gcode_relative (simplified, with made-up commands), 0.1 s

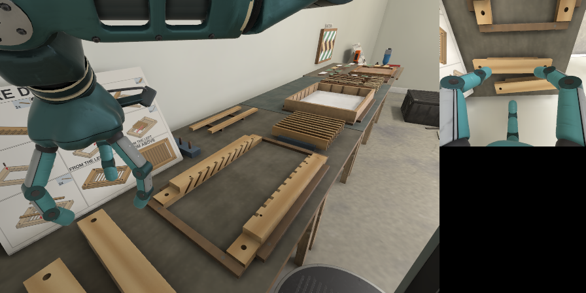R 409 425 156, 0 1 -100, -82 57 1, 86, tips 0 -51 152, 44 26 153, -44 26 152. Base. Camera 134 512 357, 54 -69 -48, -80 -61 -2

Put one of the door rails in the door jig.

G91 G1 X0.0 Y0.2 Z-9.0 A0.0 B0.0 C0.0 S86.5
